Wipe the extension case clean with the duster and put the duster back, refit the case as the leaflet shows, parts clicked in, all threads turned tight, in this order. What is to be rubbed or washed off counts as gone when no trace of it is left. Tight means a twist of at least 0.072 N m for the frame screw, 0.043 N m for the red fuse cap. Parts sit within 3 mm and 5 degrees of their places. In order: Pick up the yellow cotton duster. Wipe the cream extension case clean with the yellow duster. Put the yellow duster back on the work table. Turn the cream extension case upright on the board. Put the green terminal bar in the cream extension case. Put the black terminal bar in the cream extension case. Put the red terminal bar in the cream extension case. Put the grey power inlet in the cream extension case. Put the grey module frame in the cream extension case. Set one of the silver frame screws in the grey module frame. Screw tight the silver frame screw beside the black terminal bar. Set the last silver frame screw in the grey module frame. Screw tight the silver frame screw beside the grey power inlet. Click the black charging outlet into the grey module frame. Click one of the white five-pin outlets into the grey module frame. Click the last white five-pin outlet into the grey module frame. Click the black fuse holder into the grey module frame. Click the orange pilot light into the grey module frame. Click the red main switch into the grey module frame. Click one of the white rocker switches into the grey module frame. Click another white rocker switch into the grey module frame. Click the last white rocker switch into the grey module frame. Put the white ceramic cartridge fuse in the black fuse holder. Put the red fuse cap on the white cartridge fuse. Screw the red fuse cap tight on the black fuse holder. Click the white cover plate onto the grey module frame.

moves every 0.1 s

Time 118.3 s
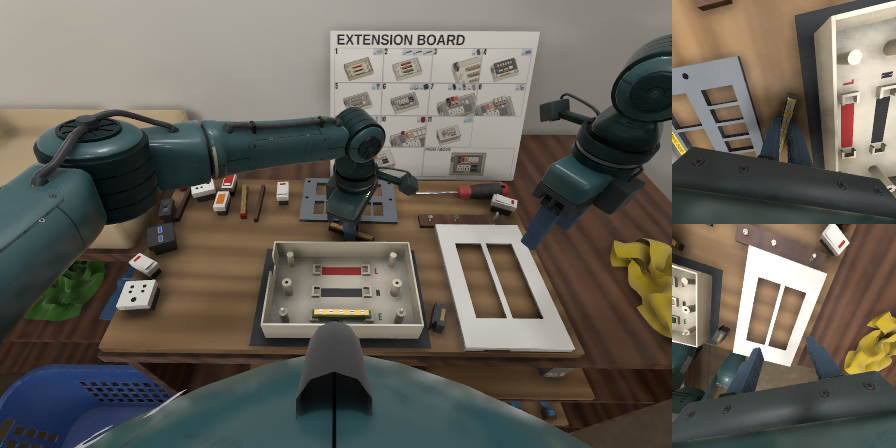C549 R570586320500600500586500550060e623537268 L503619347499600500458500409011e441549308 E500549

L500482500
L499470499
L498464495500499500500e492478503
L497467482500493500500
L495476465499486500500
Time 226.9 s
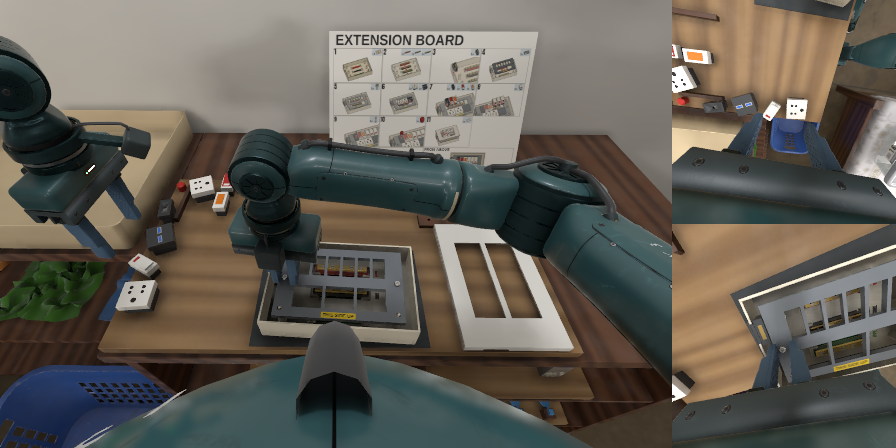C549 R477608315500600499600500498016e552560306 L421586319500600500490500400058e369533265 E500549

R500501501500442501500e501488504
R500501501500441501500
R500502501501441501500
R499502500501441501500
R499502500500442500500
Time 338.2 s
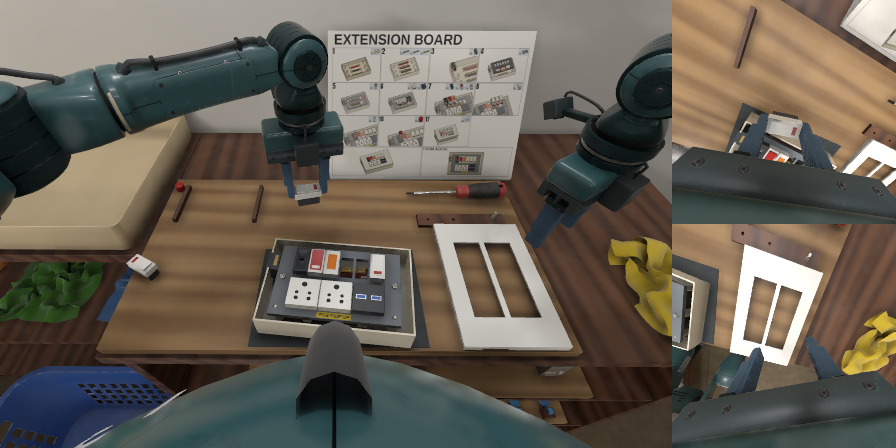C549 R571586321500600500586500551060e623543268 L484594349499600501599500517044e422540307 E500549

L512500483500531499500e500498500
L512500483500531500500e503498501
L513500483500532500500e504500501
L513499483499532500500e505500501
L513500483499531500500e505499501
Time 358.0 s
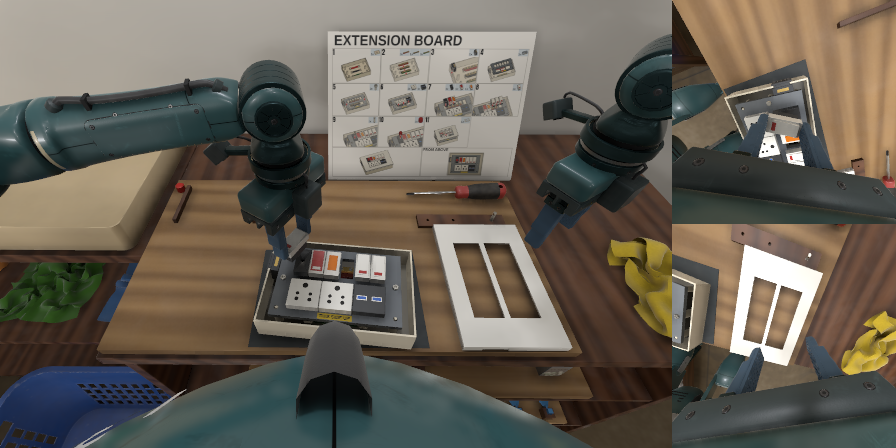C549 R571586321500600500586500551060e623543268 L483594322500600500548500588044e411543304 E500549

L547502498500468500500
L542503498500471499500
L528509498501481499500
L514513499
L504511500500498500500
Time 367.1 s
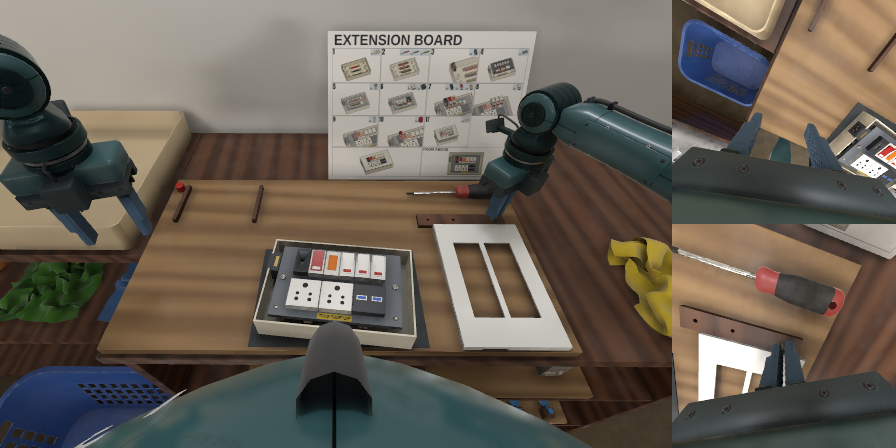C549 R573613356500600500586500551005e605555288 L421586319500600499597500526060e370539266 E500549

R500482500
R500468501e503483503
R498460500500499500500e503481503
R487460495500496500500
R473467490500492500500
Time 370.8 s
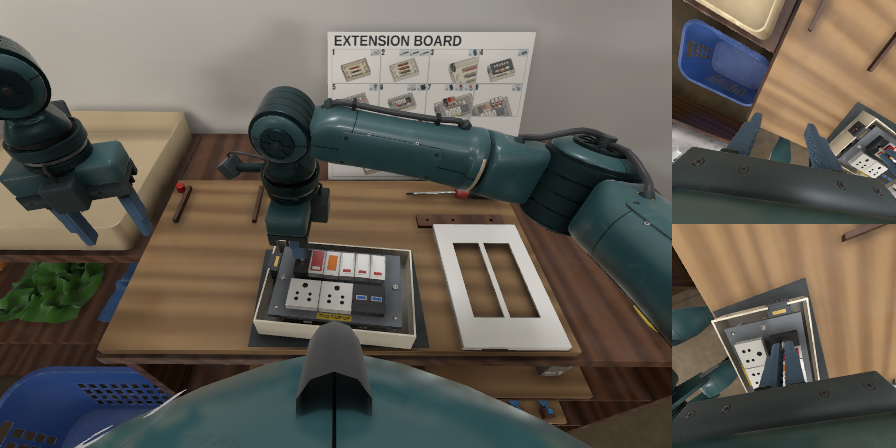C549 R483599322500600500509500600005e557554308 L421586319500600500597500526060e370539266 E500549

hold
hold
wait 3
R500502501501500500500
R500504501
R501506500
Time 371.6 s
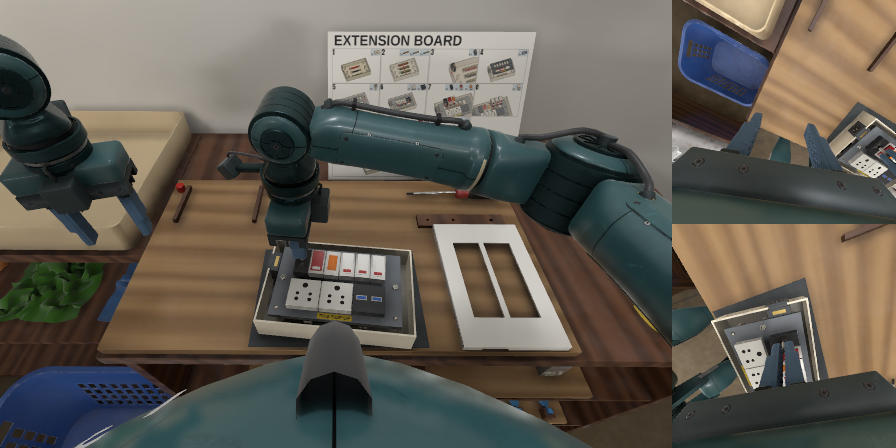C549 R483599322500600501509499600005e557554308 L421586319500600500597500526060e370539266 E500549

R501509500500501500500
R500500501
hold
hold
hold
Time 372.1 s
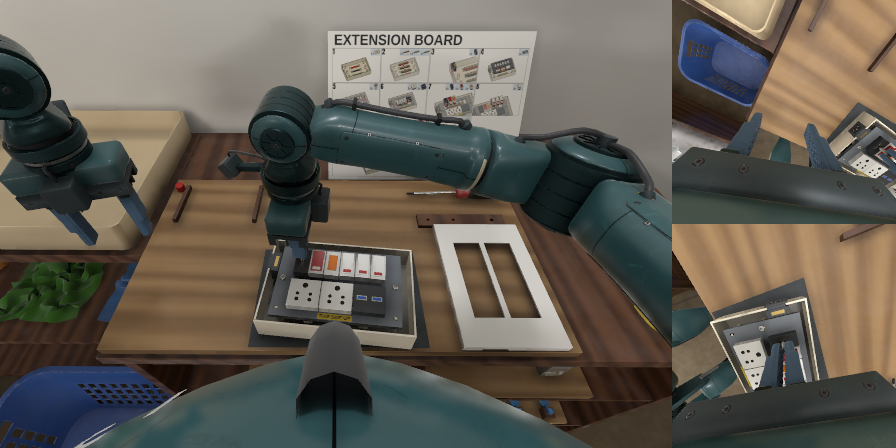C549 R483599322500600501510499600005e557554308 L421586319500600499597500526060e370539266 E500549

R500500499
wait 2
R501502500
R501503500
R501504500
hold
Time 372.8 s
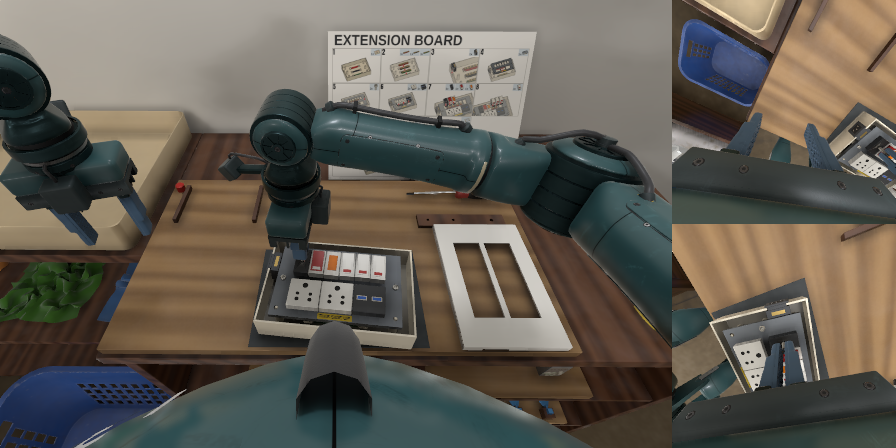C549 R483600322499600501509499600005e557554308 L421586319500600499597500526060e370539266 E500549

hold
R500501500
R500502500
hold
R501502500
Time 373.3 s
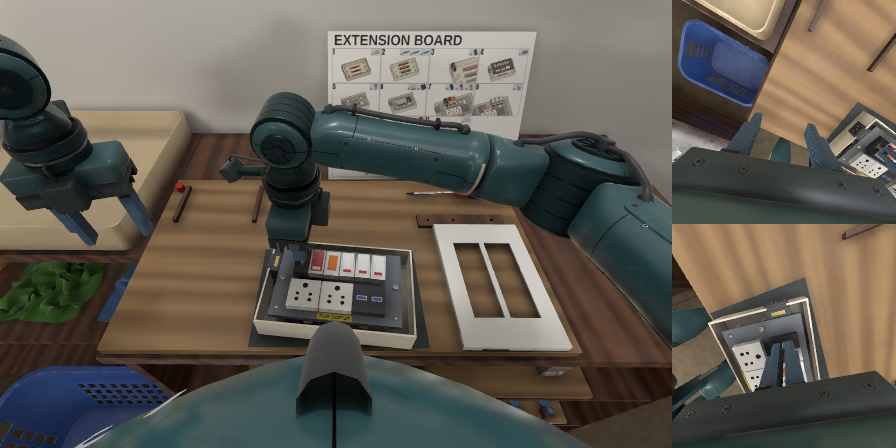C549 R483601322500600501510499600005e557554308 L421586319500600499597500526060e370539266 E500549

R501503500
R501503500
R501503500
hold
hold
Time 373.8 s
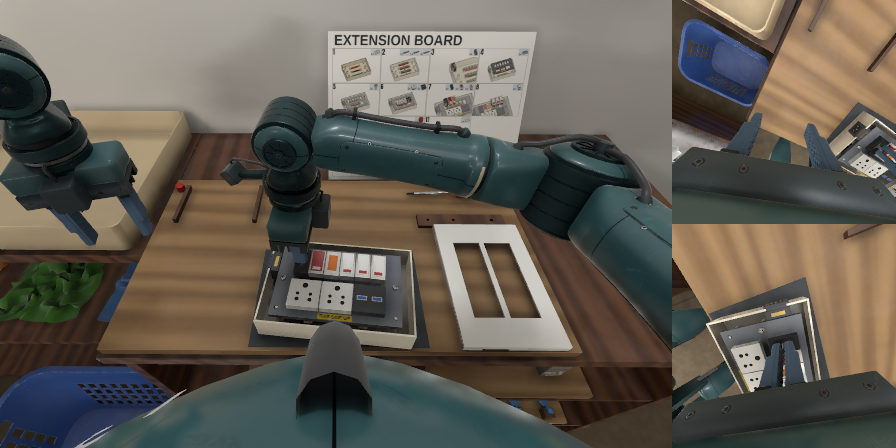C549 R483602322499600501510499600005e557555308 L421586319500600499597500526060e370539266 E500549

R500501500
R500502500
hold
R501502500
R501502500
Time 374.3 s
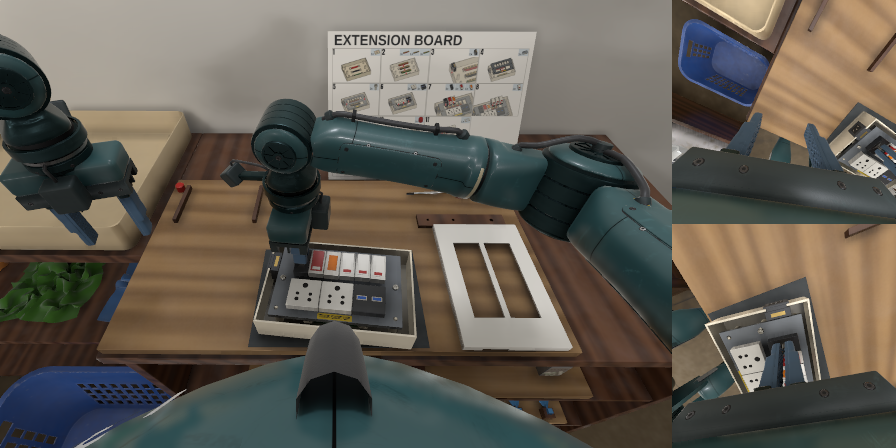C549 R483603322499600501510499600005e557555308 L421586319500600499597500526060e370539266 E500549

R501502500
R500502500
R500502500
R500502500
hold
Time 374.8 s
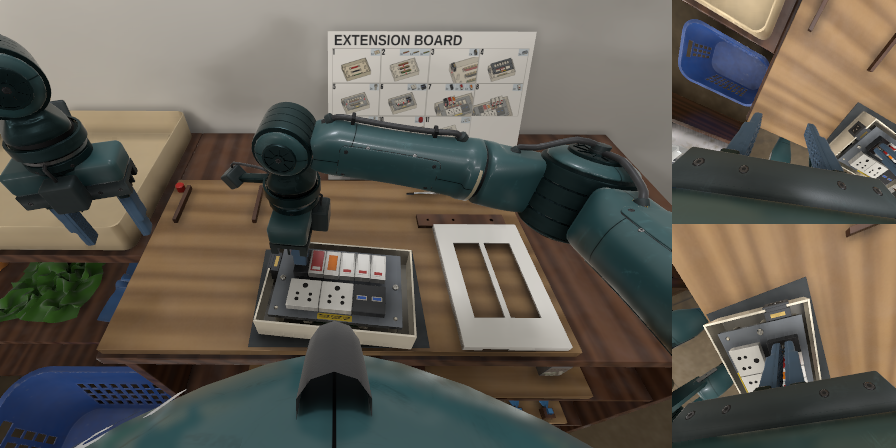C549 R483604322500600501510499600005e557556308 L421586319500600499597500526060e370539266 E500549

R501502500
R501503500
R500503500
R500503500
hold
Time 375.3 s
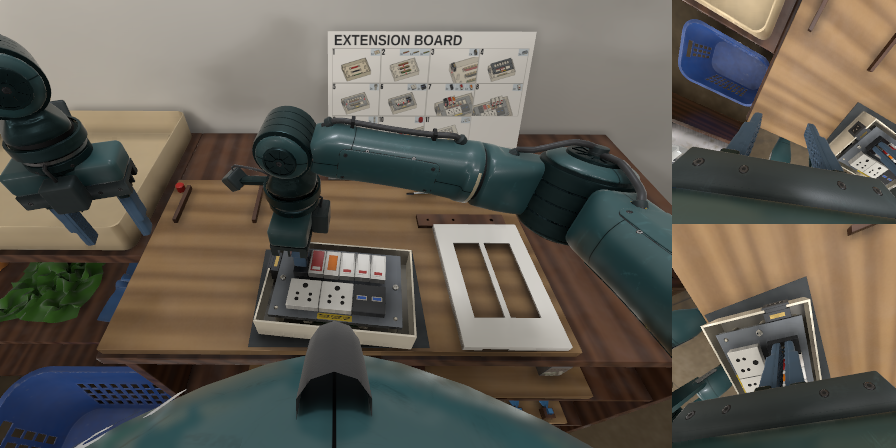C549 R483605322500600501510499600005e557556308 L421586319500600499597500526060e370539266 E500549

R500502499
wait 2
R501503500
R500503499
hold
R501502499
R500503499
hold
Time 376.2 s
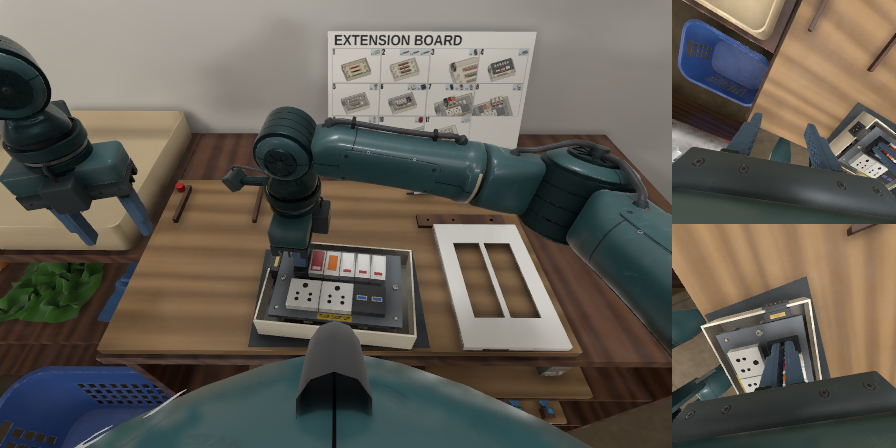C549 R483605322500600501510499600005e557556308 L421586319500600499597500526060e370539266 E500549

R499502499
R499503500
R500503501
R500502501
hold
R501502501
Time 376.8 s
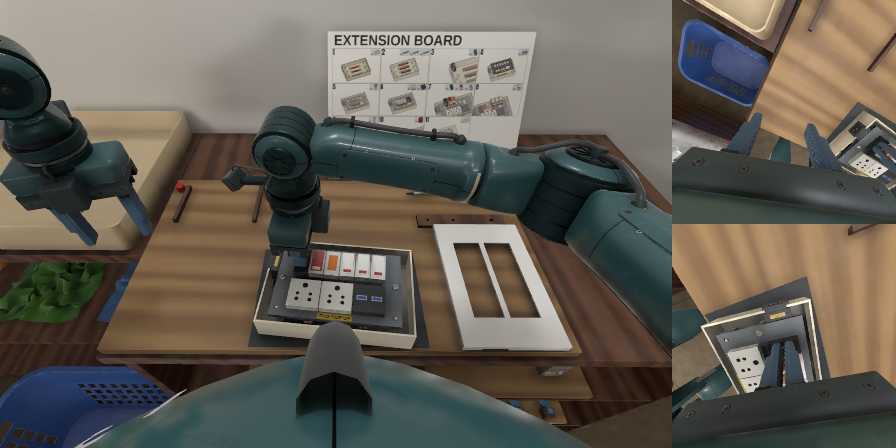C549 R483605322500600501510499600005e557556308 L421586319500600499597500526060e370539266 E500549

R502503501
hold
R502502500
R502502499
R502503499
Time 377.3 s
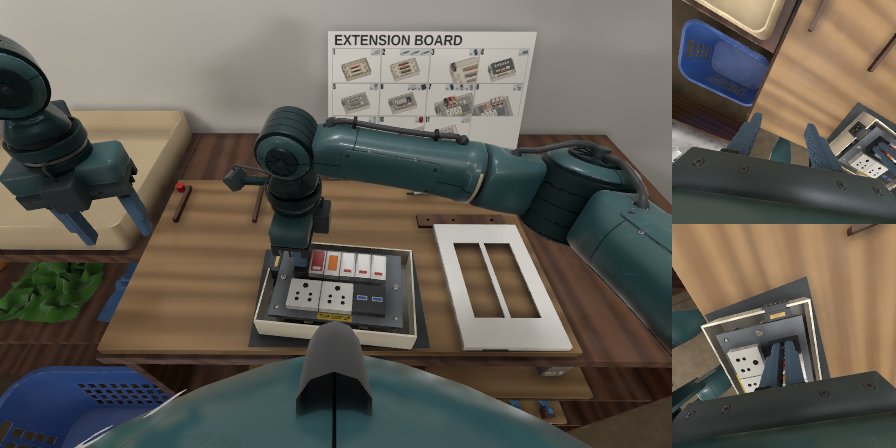C549 R483605322499600501509499600005e557556307 L421586319500600499597500526060e370539266 E500549

R502503498
R501503498
R500503498
R499503498
hold
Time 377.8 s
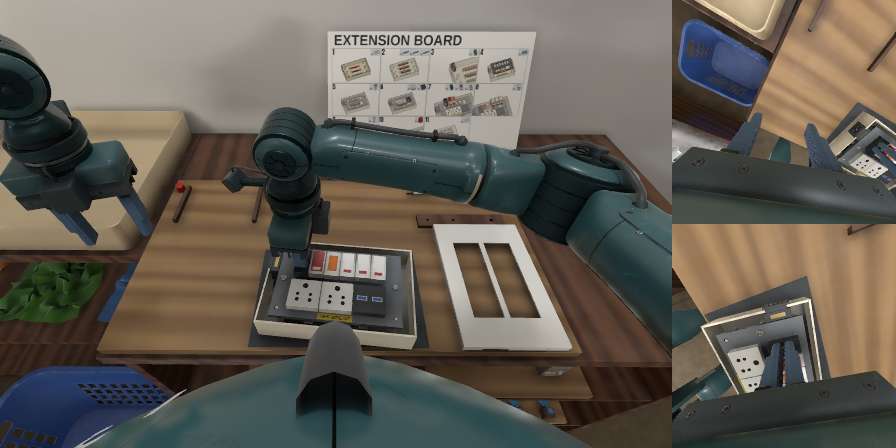C549 R483605322500600502510499600005e557556308 L421586319500600499597500526060e370539266 E500549

R498503499
R497503500
R497502501
hold
R498502502
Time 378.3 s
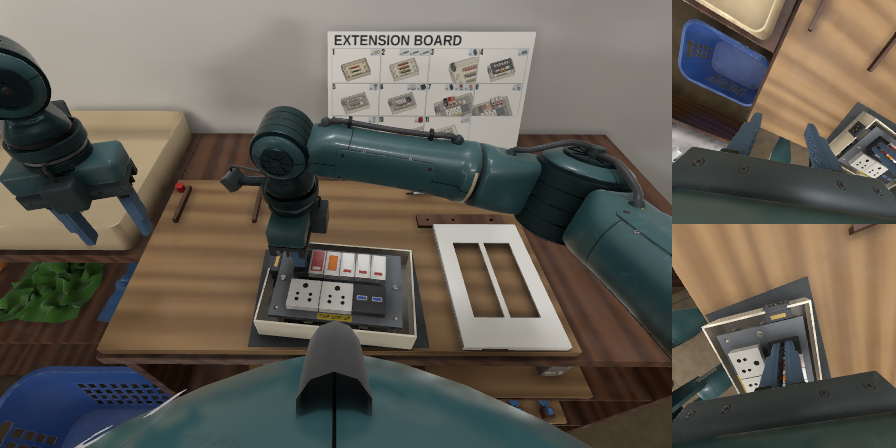C549 R483605322501600500510499600005e556556308 L421586319500600500597500526060e370539266 E500549

R498502503
R499502504
hold
R501502502
R502502502
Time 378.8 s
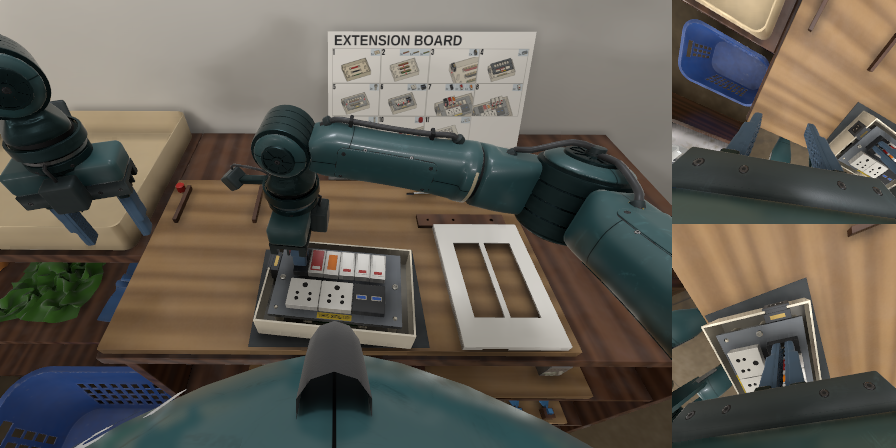C549 R483605323500600500509500600005e556556308 L421586319500600500597500526060e370539266 E500549

R503503502
R503503501
R504502500
R504503499
R504503498
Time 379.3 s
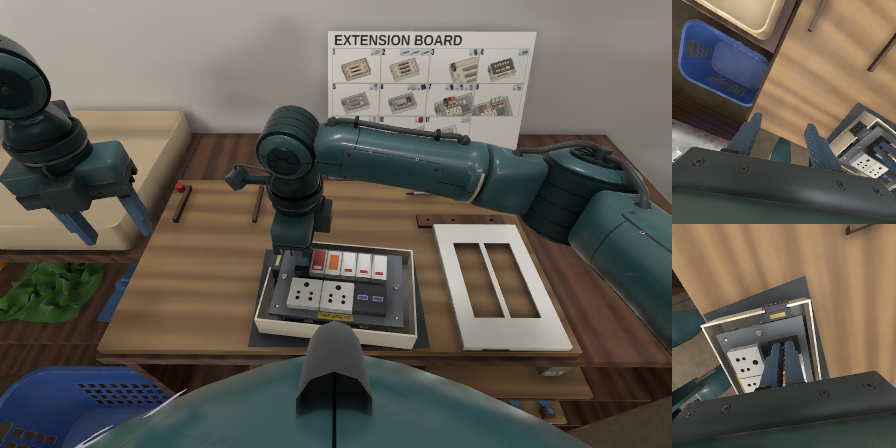C549 R484605323499600501510499600005e558557307 L421586319500600499597500526060e370539266 E500549

R502503497
R500503497
R499503496
R498503496
R497503497
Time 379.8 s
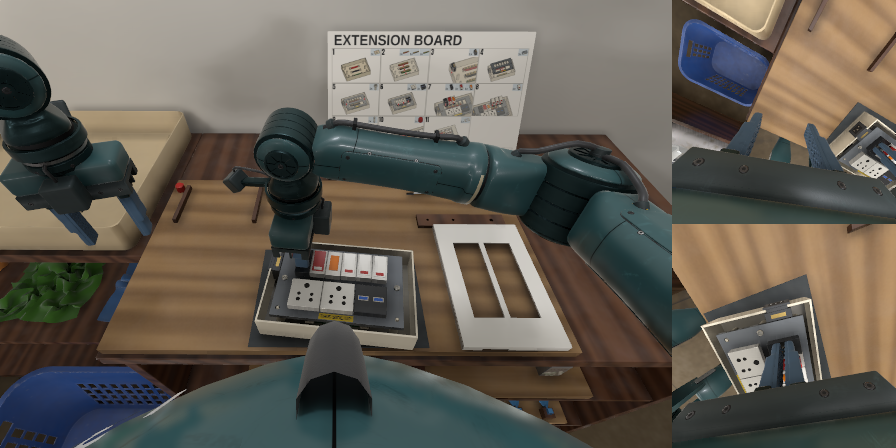C549 R484605322500600502510498600005e557557307 L421586319500600499597500526060e370539266 E500549

R496503497
R496502498
R496502499
R496502500
R497502502
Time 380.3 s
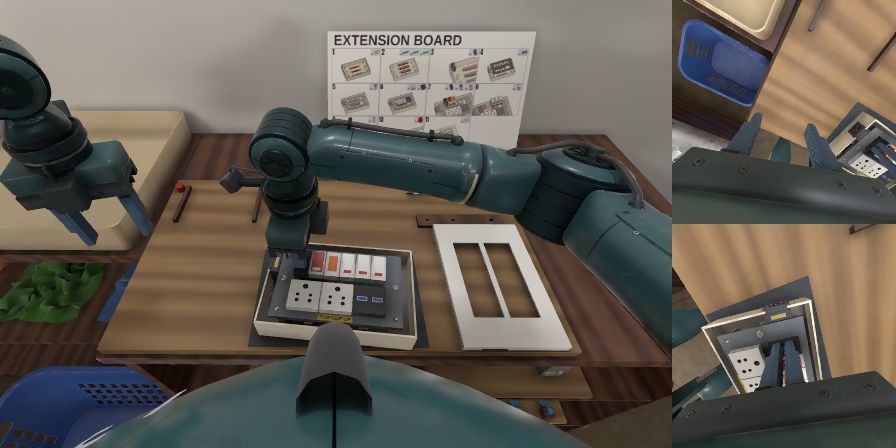C549 R483605322501600501510499600005e556557308 L421586319500600499597500526060e369539266 E500549

hold
R498502503
R499502503
R501502503
hold
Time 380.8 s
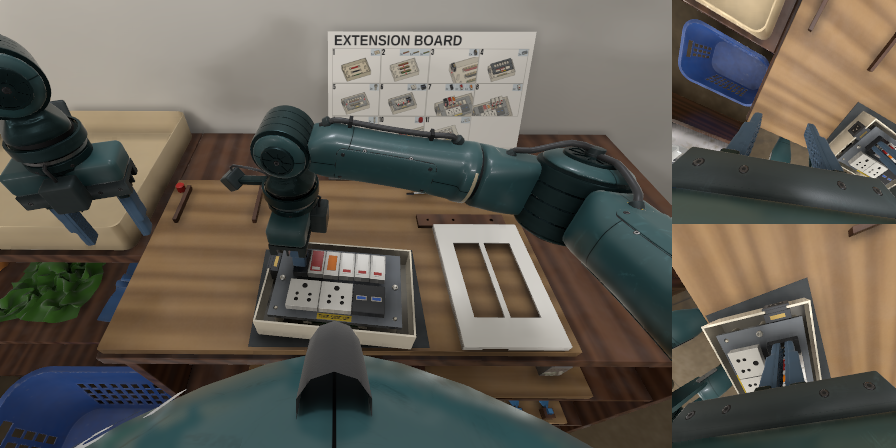C549 R483605322500600500509500600005e556557308 L421586319500600500597500526060e370539266 E500549

R502502501
hold
R502503501501502499500
R503503501
R504503501500499499500
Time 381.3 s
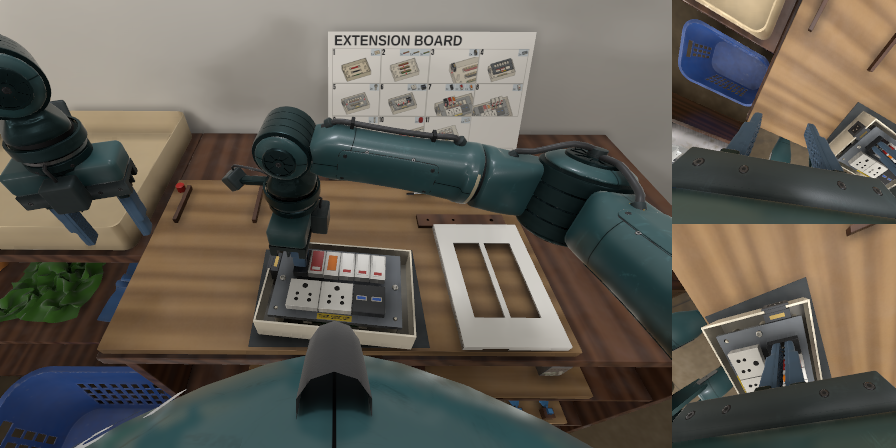C549 R483605322499600501511499599005e557557308 L421586319500600500597500526060e370539266 E500549

R503503501500496499500
hold
R503503501500501499500
R502503501500504499500
hold
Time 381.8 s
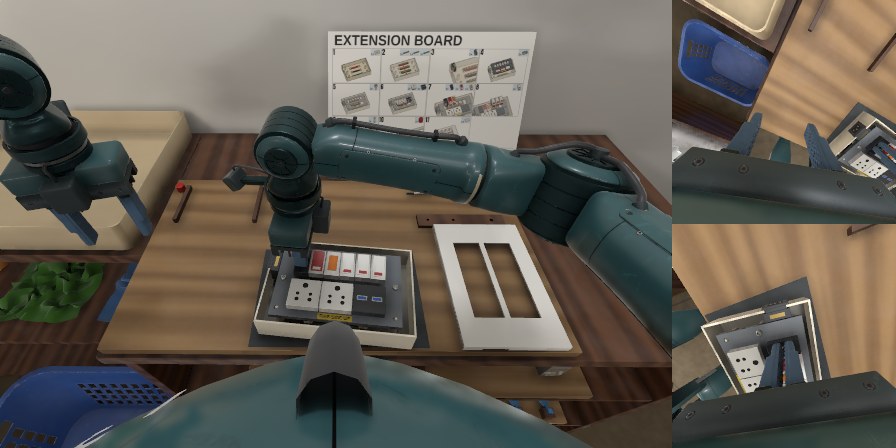C549 R483605322500600501510499599005e557557307 L421586319500600499597500526060e370539266 E500549

R502502500500500499500
R502502501500497500500
R501503501
R501503501500500499500
R501503501500503499500
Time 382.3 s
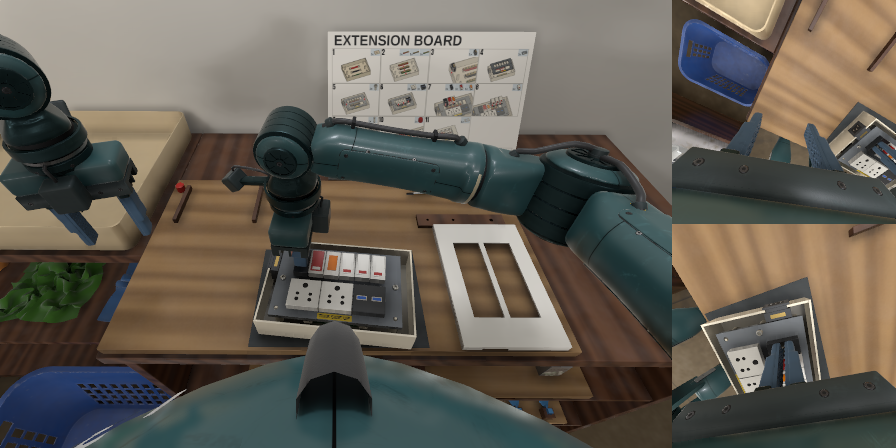C549 R483605322500600501509499600005e557557308 L421586319500600500597500526060e370539266 E500549

R502502501500504499500
R502503501500501500500
R501503501500497500500
R502502501500496499500
R502503501501499499500
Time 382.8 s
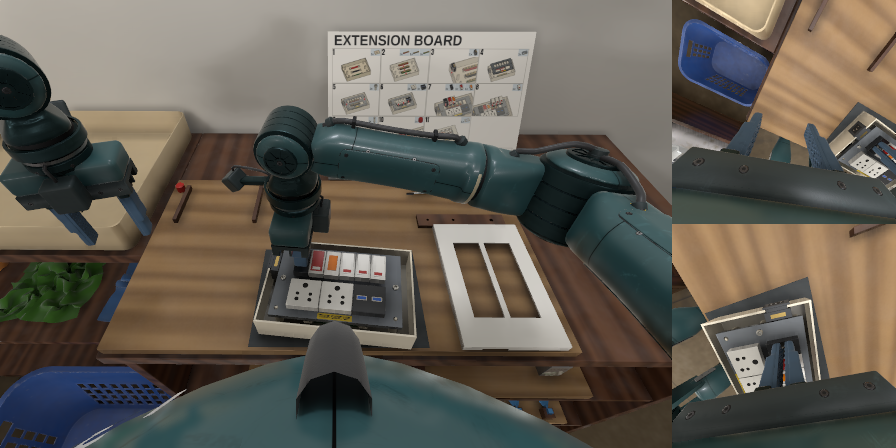C549 R483605322499600500507500600005e557557307 L421586319500600499597500526060e370539266 E500549

R502503501501503499500
R502502501500504499500
R503503500
R502503500500499499500
R502503499500496499500
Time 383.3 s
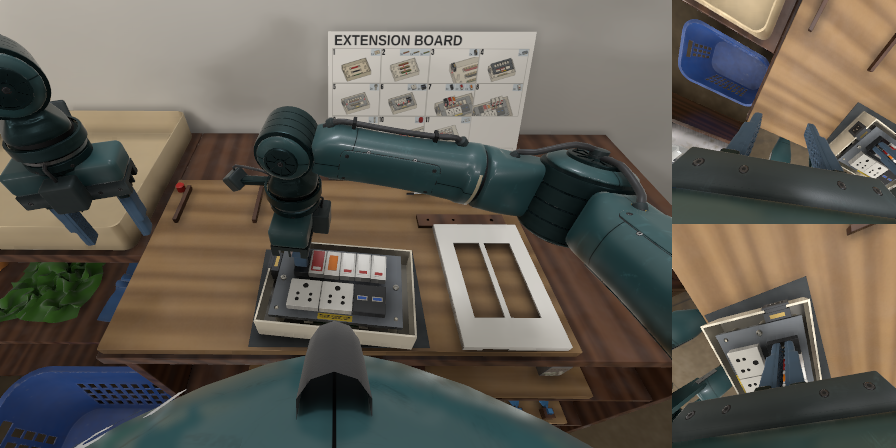C549 R483605322500600501509499600005e557557307 L421586319500600499597500526060e370539266 E500549

R501502499
R501503499500501500500
R500503500500504500500
hold
R499503499499500499500
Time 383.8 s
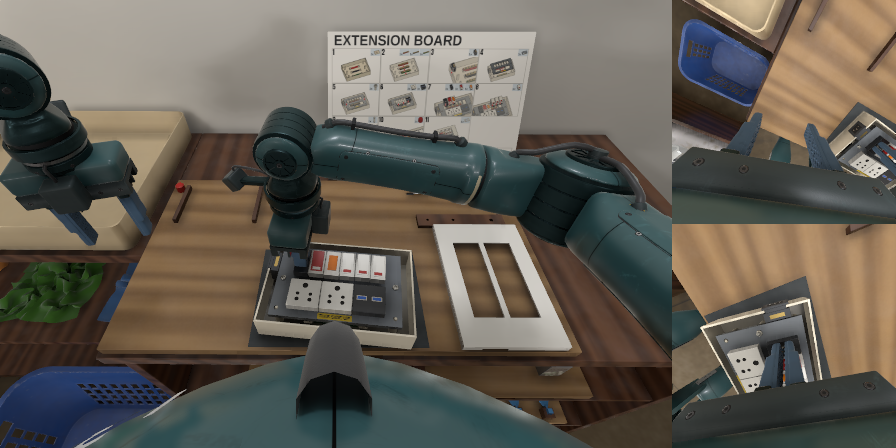C549 R483605322500600501511499599005e557557307 L421586319500600500597500526060e370539266 E500549

R499502500499497499500
R499502501500497500500
R500503501500500501500
R500502501500503501500
R500502502500503500500
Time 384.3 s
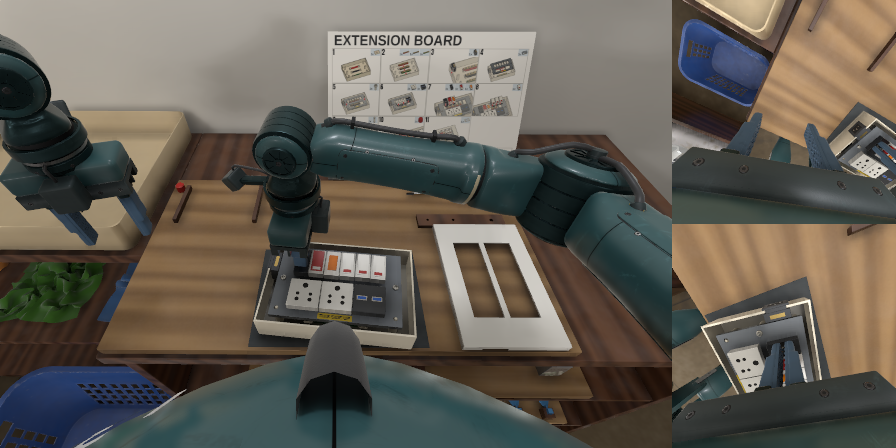C549 R483605322500600501510499599005e557557307 L421586319500600499597500526060e370539266 E500549

R500503502500500500500
R501502501501497500500
R502502501501497500500
R502503501500499500500
R502502501500503499500
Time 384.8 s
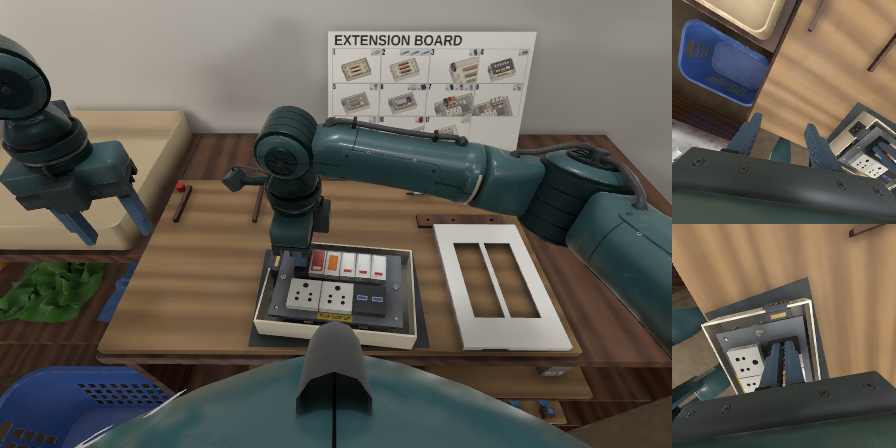C549 R483605322499600501508500600005e557557307 L421586319500600500597500526060e370539266 E500549

R503502501500504499500
R502503500
R502503499500498500500
R502503498500496499500
R501503498500498499500
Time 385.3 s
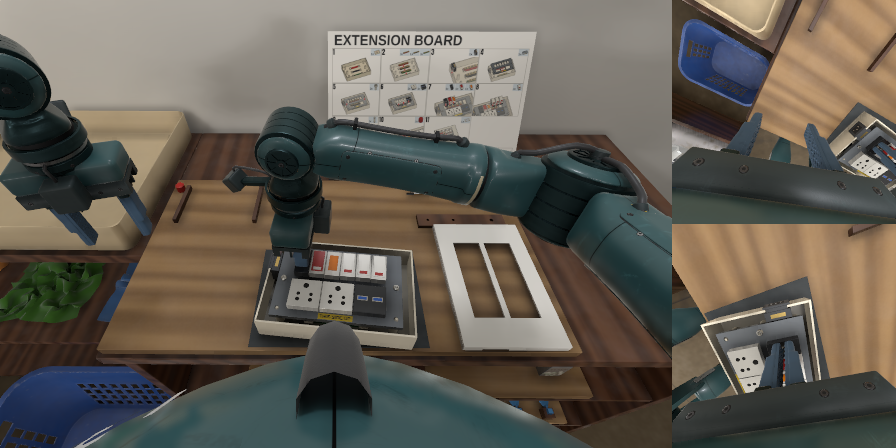C549 R483605322500600501508499600005e557557307 L421586319500600499597500526060e370539266 E500549

R500503498500502499500
R499503498499504500500
R498502498499502500500
R498503499499498500500
R497503500499496500500
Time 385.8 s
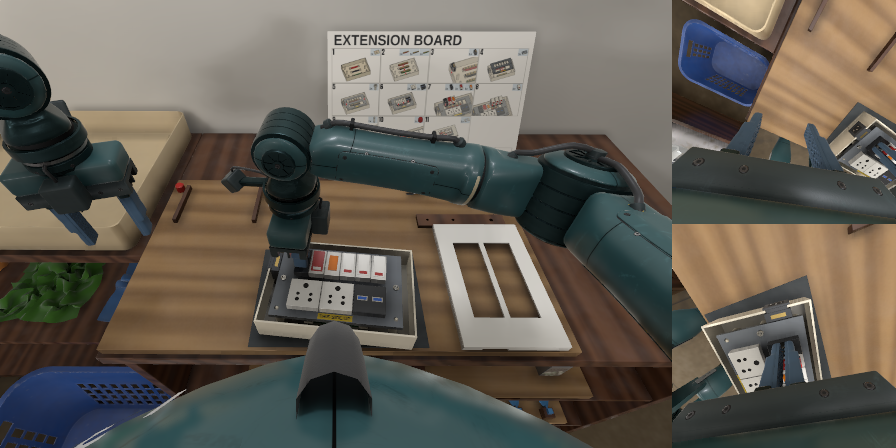C549 R483605322500600501509499600005e556557307 L421586319500600499597500526060e370539266 E500549

R497502500
R496502500500501501500
R497502501500503501500
R497502502
R498502502500500501500
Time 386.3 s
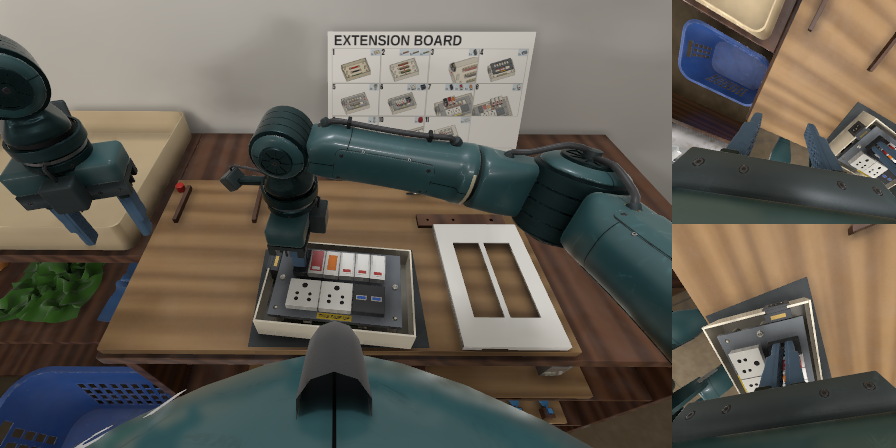C549 R482605322500600500510500599005e556557307 L421586319500600500597500526060e370539266 E500549

R499502503501497501500
R500502503
R501502503501500500500
R502502503501503500500
R502502503501504500500
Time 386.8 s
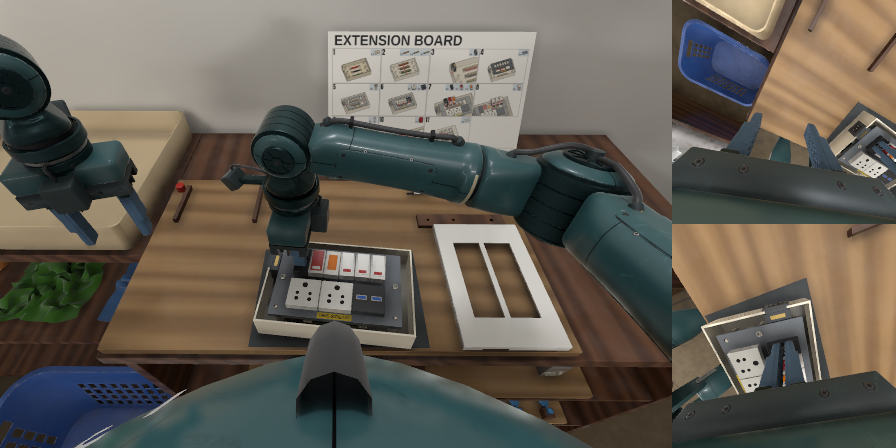C549 R483605323500600501510499599005e556557307 L421586319500600500597500526060e370539266 E500549

R503503502500501500500
R504503501500497500500
R504502500500496499500
R503503499501499499500
R502503498500503499500
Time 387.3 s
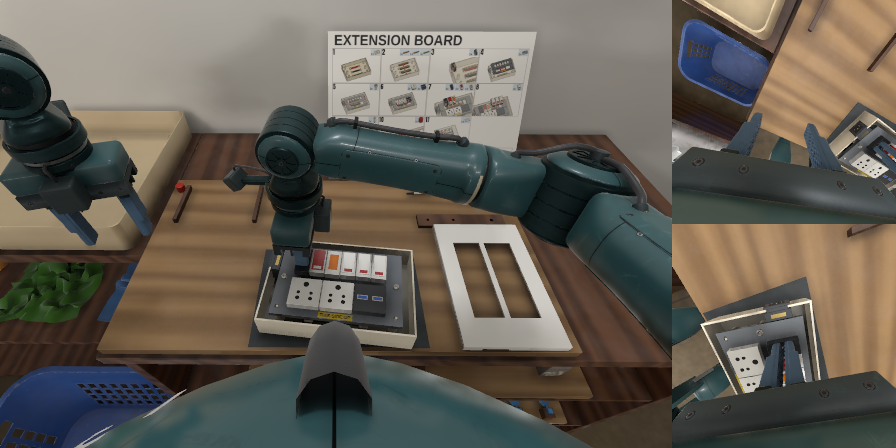C549 R483605323499600502508498600005e557557307 L421586319500600499597500526060e370539266 E500549

R501503498500504499500
R500503498499502499500
R500503497499498499500
R499503497499496500500
hold
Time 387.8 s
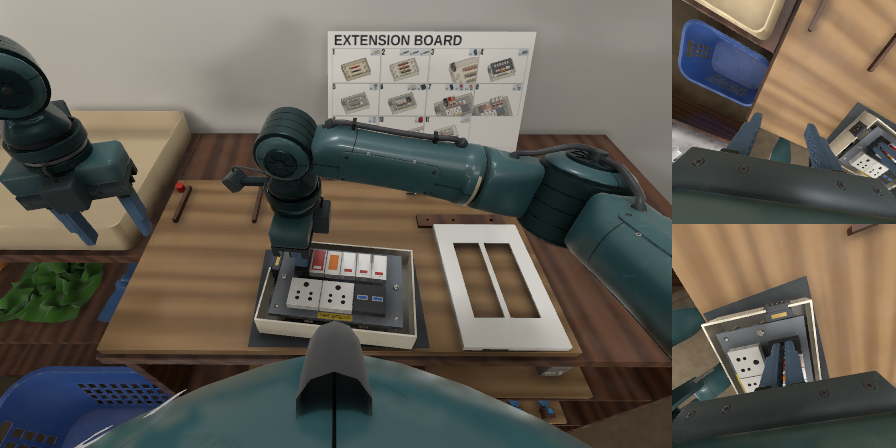C549 R483605322500600502508498600005e557557307 L421586319500600499597500526060e370539266 E500549

R499502498499501500500
R498502498499504500500
hold
R498503497499499500500
R498503498499496500500
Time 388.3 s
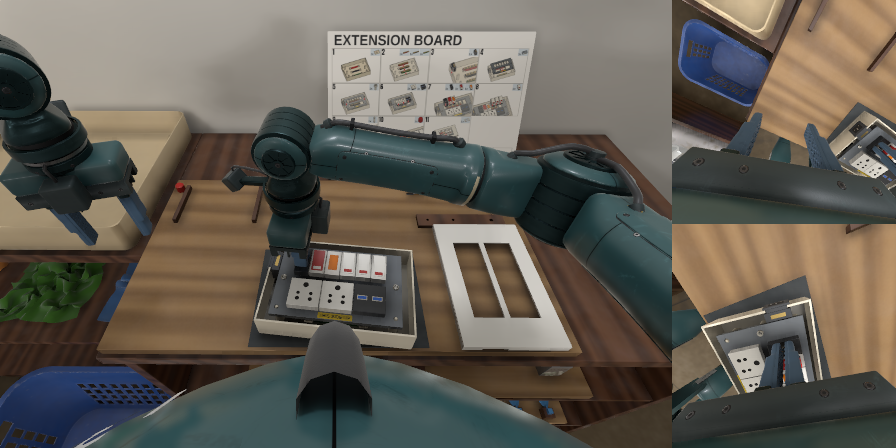C549 R483605322501600501510498599005e556557307 L421586319500600499597500526060e370539266 E500549

R497502498
R498502498500500501500
R498502499500503501500
hold
R500503500499500500500
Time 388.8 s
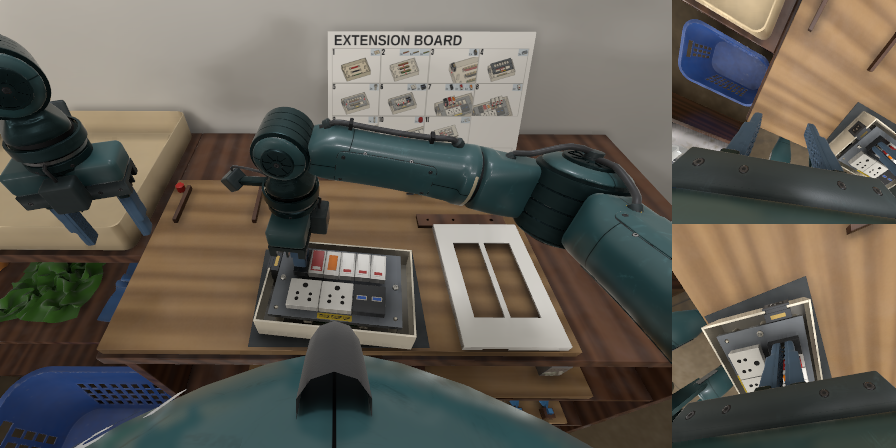C549 R483605322500600501511499599005e556557307 L421586319500600499597500526060e370539266 E500549

R500502500500497500500
R501502500500496500500
R501502500500499500500
R501503501500503500500
R502503500500504500500
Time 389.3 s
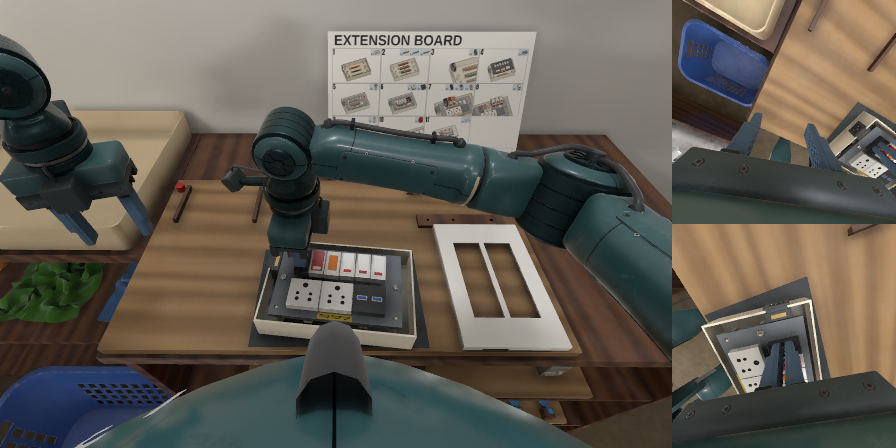C549 R483605322500600501510499599005e557557307 L421586319500600500597500526060e370539266 E500549

R502502500500501500500
R501502500500498500500
R500503501499496499500
R501503500500498499500
R500503500500502500500
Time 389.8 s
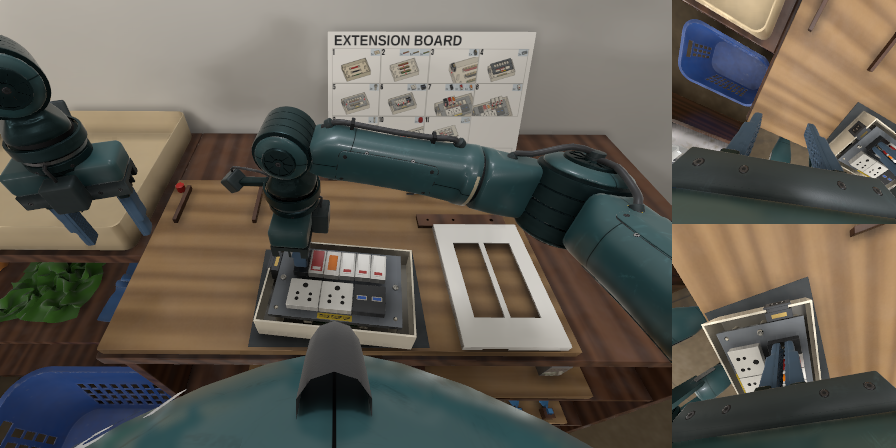C549 R483605322500600501508499600005e557557307 L421586319500600499597500526060e370539266 E500549

R500502501500504500500
hold
R499503501500499500500
R499503502500496500500
R500502502
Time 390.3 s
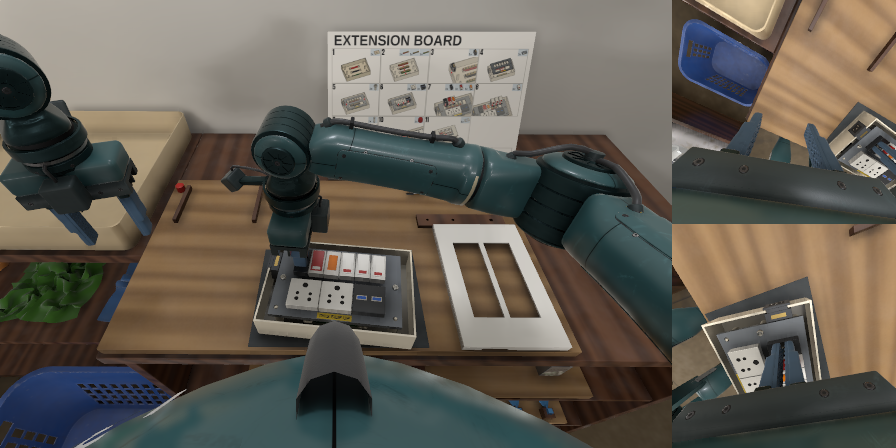C549 R483605322500600500508500600005e556558307 L421586319500600500597500526060e370539266 E500549

R500502502501501500500
R501502502501504500500
hold
R502503501500500500500
R503503501501497500500
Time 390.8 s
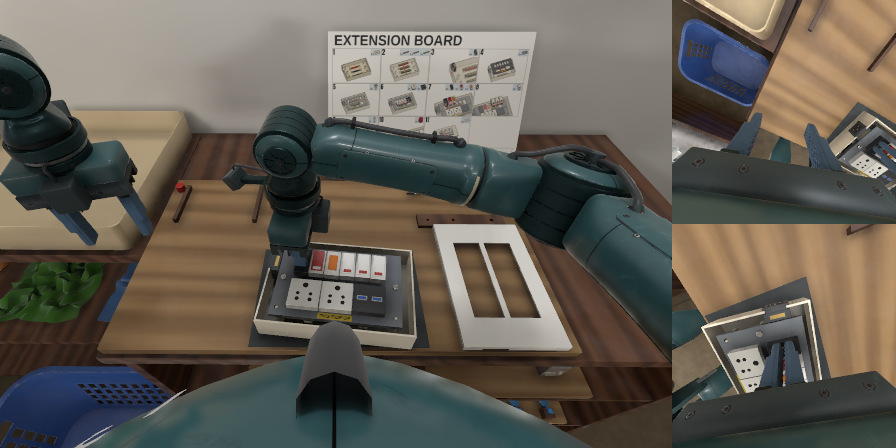C549 R483605323499600500510500600005e557558307 L421586319500600500597500526060e370539266 E500549

R503502500
R502503500500500499500
R502503500500503499500
R502503499500503499500
R502503498500501499500
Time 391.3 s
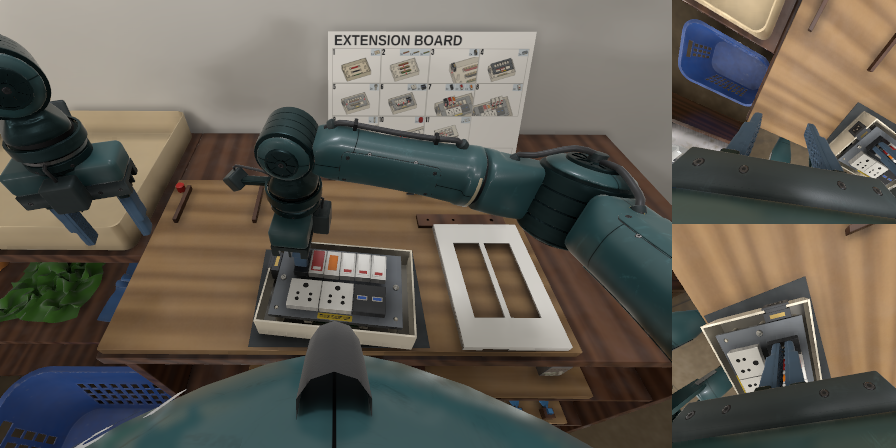C549 R483605322499600502511498599005e557558307 L421586319500600499597500526060e370539266 E500549

R501503498499498499500
R500503498499496499500
R500503498499498499500
R499503498499502499500
R499503498499504500500
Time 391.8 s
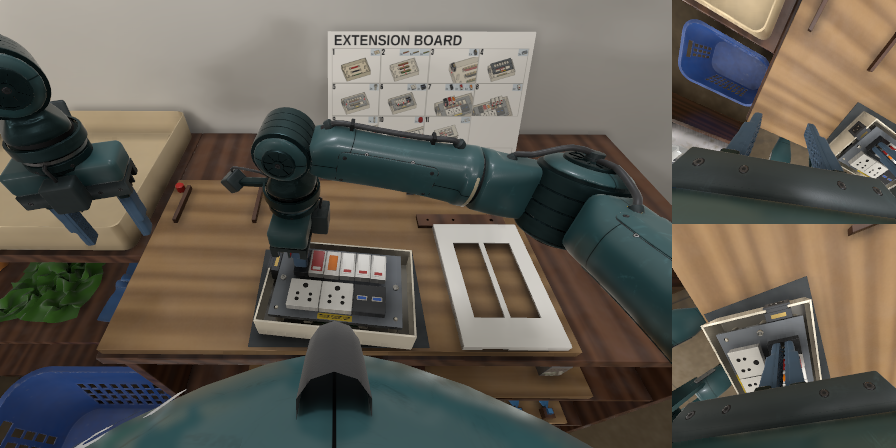C549 R483605322500600502510498599005e556558307 L421586319500600499597500526060e370539266 E500549

hold
hold
R500500500500500500510
R500500500500500500507
hold
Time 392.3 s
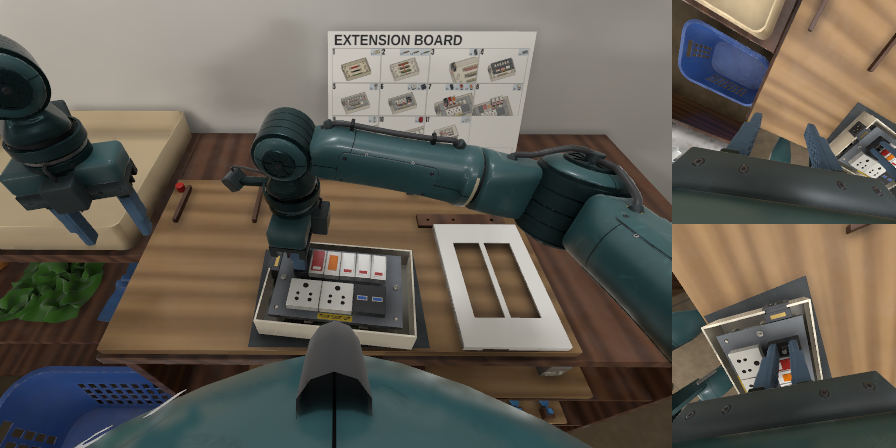C549 R483605322500600502511498599012e557558307 L421586319500600499597500526060e370539266 E500549

hold
R500499500
R500494500499498500500
R499487499
R499478500
